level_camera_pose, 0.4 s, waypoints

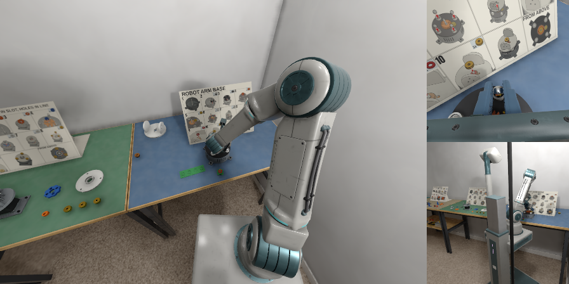R 48 561 538, 17 64 75, 98 0 -21, 15. Base. Head 2 48. Camera 643, 0 74 67, 100 0 0
R512640384517564575598500479015 B500500500 E500500

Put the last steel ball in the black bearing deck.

R512640384517565574598500479030 E500499
